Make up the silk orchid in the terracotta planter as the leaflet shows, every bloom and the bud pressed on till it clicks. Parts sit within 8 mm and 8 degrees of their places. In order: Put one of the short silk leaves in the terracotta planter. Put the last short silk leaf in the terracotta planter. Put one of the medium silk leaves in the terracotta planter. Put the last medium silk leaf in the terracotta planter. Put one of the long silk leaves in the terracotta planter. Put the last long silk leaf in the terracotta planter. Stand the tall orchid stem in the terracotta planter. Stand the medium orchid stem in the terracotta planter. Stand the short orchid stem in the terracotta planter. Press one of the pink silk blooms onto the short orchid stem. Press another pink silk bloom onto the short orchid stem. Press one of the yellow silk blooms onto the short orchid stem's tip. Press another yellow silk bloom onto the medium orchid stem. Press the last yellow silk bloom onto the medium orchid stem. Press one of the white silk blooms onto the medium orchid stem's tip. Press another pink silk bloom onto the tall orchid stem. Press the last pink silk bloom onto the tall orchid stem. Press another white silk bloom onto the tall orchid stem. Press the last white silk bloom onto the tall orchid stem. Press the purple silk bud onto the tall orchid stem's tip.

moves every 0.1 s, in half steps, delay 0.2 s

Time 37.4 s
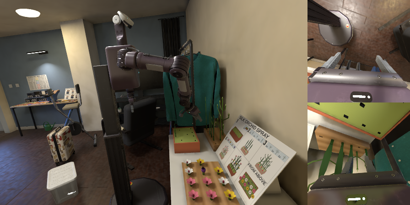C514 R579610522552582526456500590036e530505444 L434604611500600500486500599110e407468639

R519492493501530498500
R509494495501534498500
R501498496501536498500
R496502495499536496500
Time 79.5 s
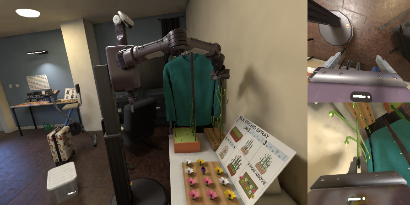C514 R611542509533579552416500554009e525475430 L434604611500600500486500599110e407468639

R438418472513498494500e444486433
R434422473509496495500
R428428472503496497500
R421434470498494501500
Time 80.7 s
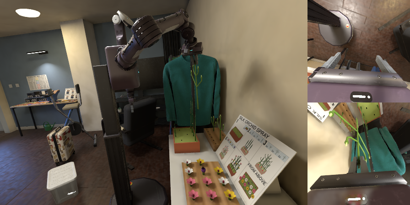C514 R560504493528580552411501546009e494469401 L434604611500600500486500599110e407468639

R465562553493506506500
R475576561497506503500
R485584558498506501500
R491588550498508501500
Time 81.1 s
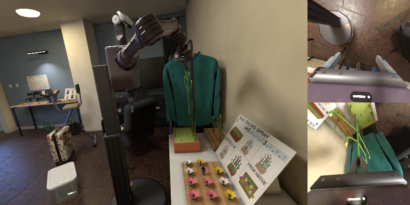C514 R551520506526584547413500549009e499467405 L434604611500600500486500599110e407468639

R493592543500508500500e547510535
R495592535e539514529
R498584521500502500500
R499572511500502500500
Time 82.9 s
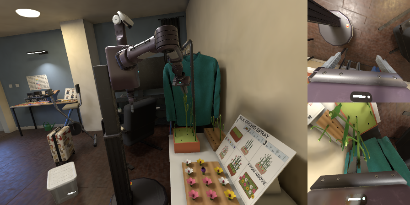C514 R551555516528585545415500553009e514477414 L434604611500600500486500599110e407468639

R499516498
R498508499
hold
hold
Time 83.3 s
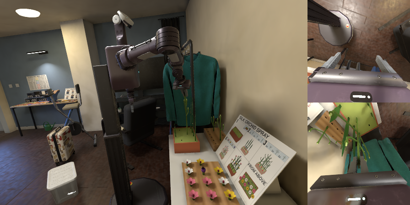C514 R551559516528585545415500553009e515477415 L434604611500600500486500599110e407468639

R498512499
R498524501
R498530501
R498530501498500501500
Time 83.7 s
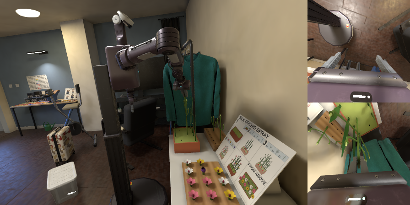C514 R551562516528585545416500554009e515479416 L434604611500600500486500599110e407468639

R500524500
R499514498
R497506497
hold
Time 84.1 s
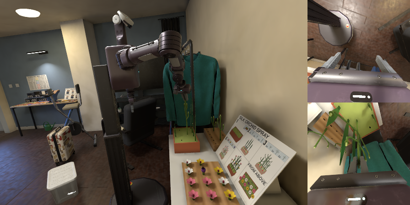C514 R551568517528585544416500554009e517481417 L434604611500600500486500599110e407468639

hold
hold
R498500499500500500525
hold
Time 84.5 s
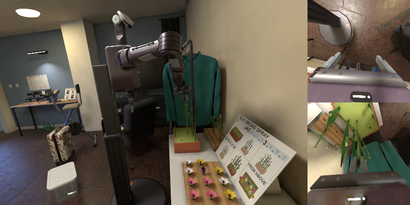C514 R551568516528585544416500554009e517481417 L434604611500600500486500599110e407468639

hold
hold
hold
hold
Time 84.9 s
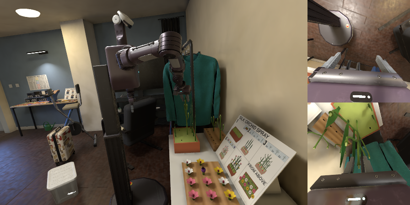C514 R551568516528585544416500553034e517481417 L434604611500600500486500599110e407468639

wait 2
R493480490
R488462478
R491452469
R503452460500498500500e461480465
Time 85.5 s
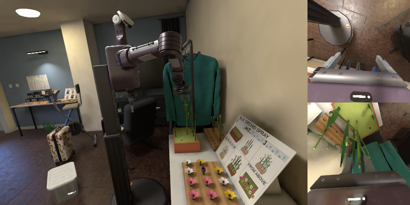C514 R550565515528585544416500553034e514480414 L434604611500600500486500599110e407468639

R530462450500496500500
R555476443500492500497
R574494444499490502500
R586510449499492502500
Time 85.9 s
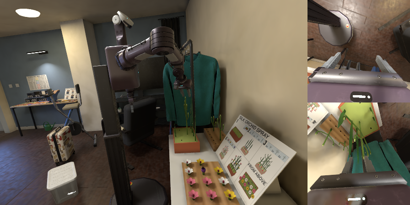C514 R554556506527585545414500551034e506478407 L434604611500600500486500599110e407468639

R588524457496492501500e524496520
R585536462494490502500
R578548474490490503500
R567562486487492506500
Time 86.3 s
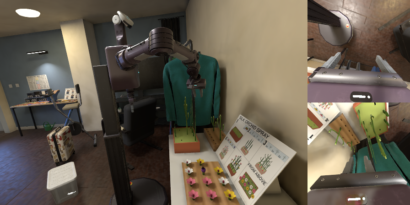C514 R576561494521587545410500544031e511478411 L434604611500600500486500599110e407468639

R566568492487494504500
R567574494487494504500
R563574495485492504500e558522590
R559568494487492504500
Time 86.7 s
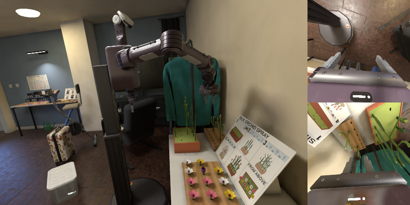C514 R590574492516591538408500539031e524482426 L434604611500600500486500599110e407468639

R547558497488494503500
R531546498492498502500
R516530500496500499500
R504522501
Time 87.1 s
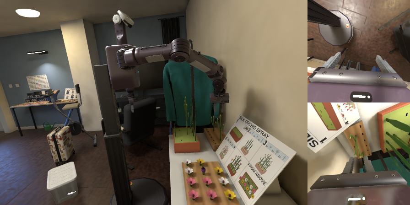C514 R603590492510595530406499534031e532488443 L435604612500600500486500599110e407468640

hold
R498502499
hold
hold
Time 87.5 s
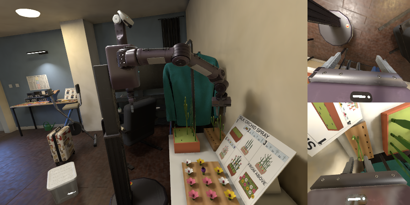C514 R603593492510595529406500534031e533491446 L434604611500600500486500599110e407468640

hold
R499510502
R500522506
R500528508
R502528508
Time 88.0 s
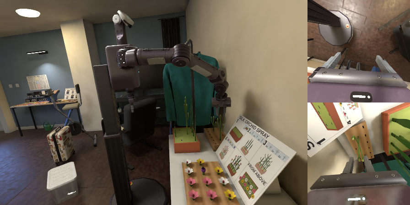C514 R604595493510595529406500534031e533492448 L434604611500600500486500599110e407468640

R502524506
R499516502
hold
R497500497
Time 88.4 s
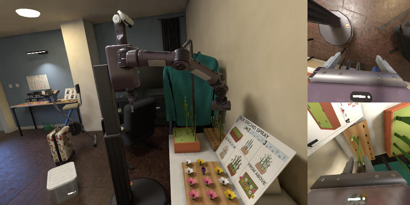C514 R604601495510595529406500534031e534497451 L434604611500600500486500599110e407468640

R497498497500500500469
hold
hold
hold
hold
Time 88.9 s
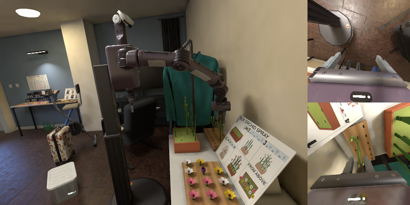C514 R604601495510595529406500534031e534497451 L434604611500600500486500599110e407468640

hold
hold
hold
hold
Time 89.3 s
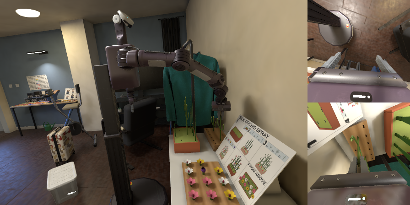C514 R604601495510595529406500534009e534497451 L434604611500600500486500599110e407468640

hold
R498478499
R498456499
R497442497
R495440495
R479444485504498499500e491458459
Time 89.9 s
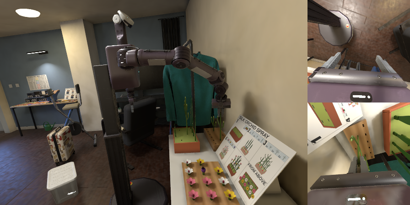C514 R604593495511595529406500534009e533492448 L434604611500600500486500599110e407468640

R460450474506498498500
R436456458510496497500
R421460447513494496500
R414464445516494498500
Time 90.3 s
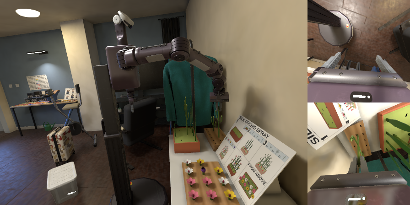C514 R596582489512594533405501532009e528483433 L434604612500600500486500599110e407468639

R412468446514494498500
R412474446512494497500
R412478446512492497500
R410478444510492499500
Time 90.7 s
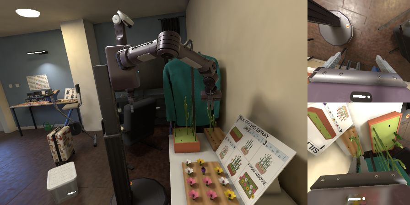C514 R577575477513589543404501528009e510481410 L434604611500600500486500599110e407468639

R406480445506492500500
R405482456504492499500
R405486472
R415492499497498503500
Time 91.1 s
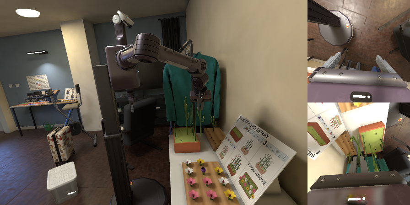C514 R557570466512587549403501523009e487485396 L434604611500600500486500599110e407468639

R430498526493500504500
R445506557488504503500
R456514581485510504500
R469518592483512505500
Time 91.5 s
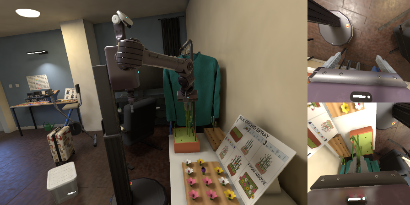C514 R541570471511589544403500523009e480488393 L434604611500600500486500599110e407468640

R478518591485510504500e612472552
R484518577489508505500e604472560
R489516557490508503500
R493516533494506502500
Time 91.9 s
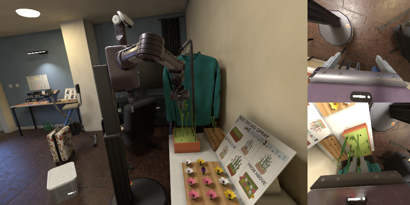C514 R536574491510594532405500531009e502482404 L435604611500600500486500599110e407468639

R496514514
R497508503
hold
hold
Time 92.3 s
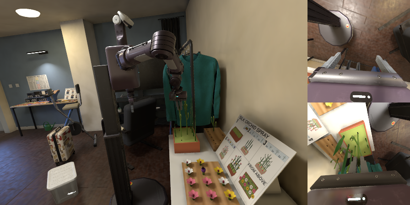C514 R535577496510595529406500534009e509482409 L434604611500600500486500599110e407468639

hold
hold
hold
hold
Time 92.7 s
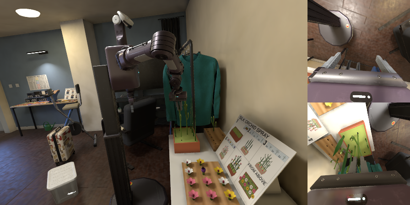C514 R535578496510595530406500533009e509482409 L434604611500600500486500599110e407468639

R499510496
R499522496
R499526498
R498524499
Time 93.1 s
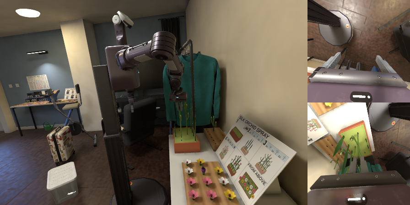C514 R536580495510595530406500534009e510483410 L434604611500600500486500599110e407468639

R498522499
R498518499
R498508499
hold
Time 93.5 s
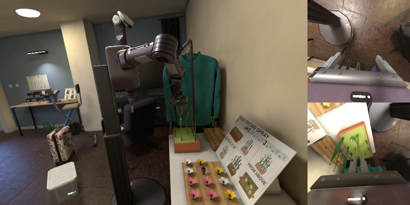C514 R536585495510595530406500533009e511485410 L434604611500600500486500599110e407468639

hold
R498512499
R498524501498500501500
R498530501
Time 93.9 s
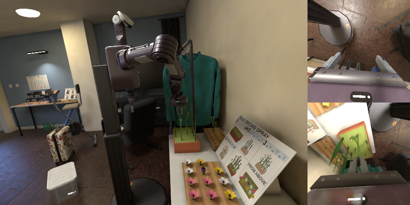C514 R535588495510595529406500533009e511486411 L434604611500600500486500599110e407468639

R498530501
R498524499499500498500e503518503
R498516499e499518498
Re499510496
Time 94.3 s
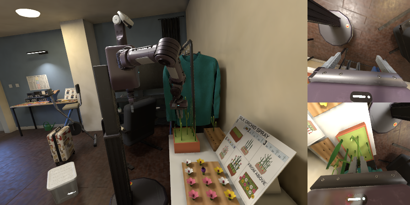C514 R535593496510595528406500533009e513489413 L434604611500600500486500599110e407468639

hold
hold
hold
R498500499500500500523
hold
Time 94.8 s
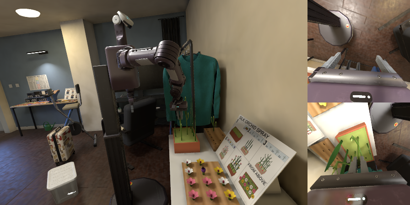C514 R535594496511595529406500533009e513490412 L434604611500600500486500599110e407468639

hold
hold
hold
hold
hold
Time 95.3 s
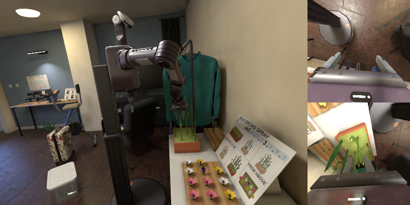C514 R535594496511595529406500533032e513490412 L434604611500600500486500599110e407468639

hold
R496480493
R496460487
R501442481502502499500
R509434479
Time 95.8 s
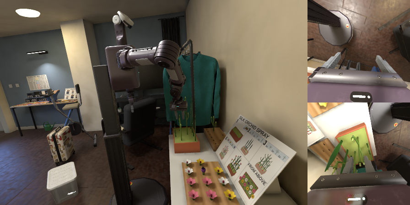C514 R535591495511595529406500534032e511489410 L434604611500600500486500599110e407468639

R530440479504506499500
R555452481508510498497
R579470486508512498500e497488497
R594486495509514495500e516490512
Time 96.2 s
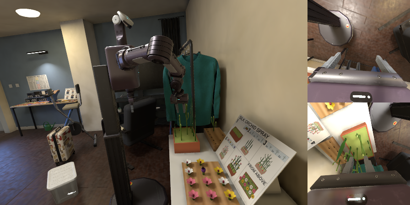C514 R540578490513594531407500537032e504485405 L434604611500600500486500599110e407468639

R599500506509518495500e529498521
R599510514509518495500e537508529
R594520524507518494500e546510539
R586526534505518495500e554512553
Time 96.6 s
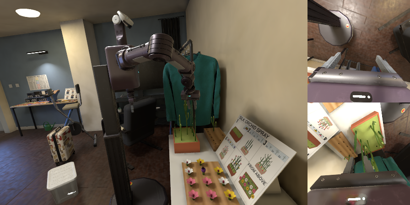C514 R561576490519592535412500548029e510485410 L434604611500600500486500599110e407468639

R579532546505518496500
R572538557503518497500
R563540563501516498500
R557540569501516498500
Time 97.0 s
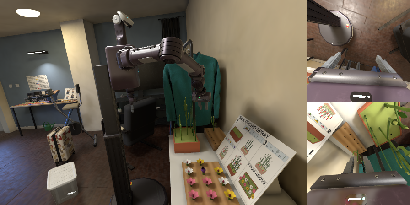C514 R581583499526590536419499559029e522489423 L434604611500600500486500599110e407468639

R551544573501518498500
R545546573501518498500e533538590
R543550571501516498500e527540596
R542552567501514498500e517544597
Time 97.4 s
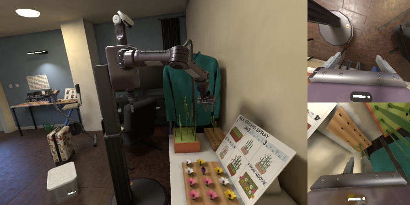C514 R594593515531589533428499569029e531497442 L434604611500600500486500599110e407468639

R532552554501510498500
R525546539501508498500
R517534522
R507524510
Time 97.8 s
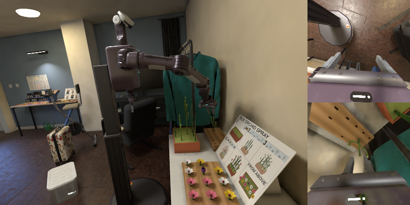C514 R603604528535589531434499575029e533506460 L434604612500600500486500599110e407468639

R502512501499500498500
hold
hold
hold
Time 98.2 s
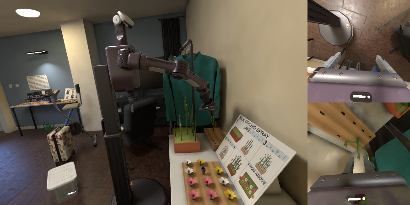C514 R605609531536588531435500576029e533509464 L434604611500600500486500599110e407468639

hold
R501510502
R505520505
R508526506
R508526508
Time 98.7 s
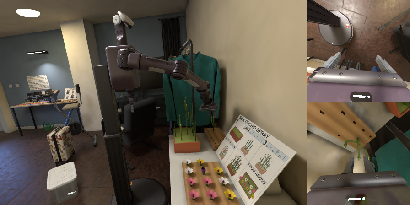C514 R606611532536588531435500576029e532511467 L434604611500600500486500599110e407468639

R506520507
R503512503
R500506500
hold
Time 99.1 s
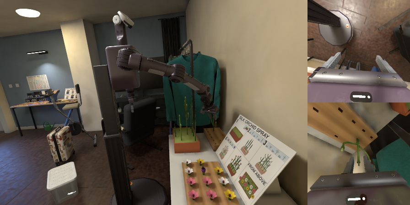C514 R608616533536588530435500576029e530515474 L434604612500600500486500599110e407468639

hold
R499496496500500500471
hold
hold
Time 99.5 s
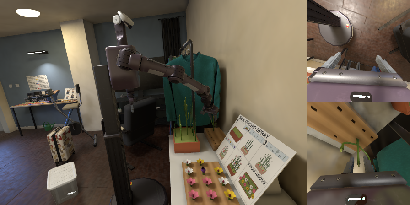C514 R608617534536588530435500576029e530516475 L434604611500600500486500599110e407468639

hold
hold
hold
hold
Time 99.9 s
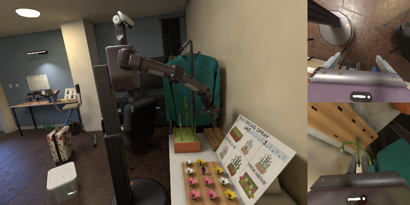C514 R608616534536588530435500576010e530516475 L434604611500600500486500599110e407468639

hold
R497478497
R497456497
R497440497
R495430495e516452469
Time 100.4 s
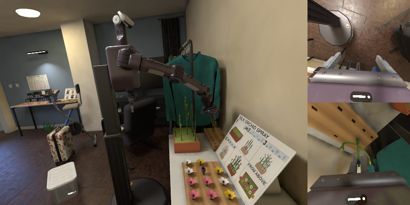C514 R608613534536588530435500576009e531513472 L434604612500600500486500599110e407468639

R487416489500496500500e517440456
R477406484500490500500
R464402483501488502500
R456404485501486502500
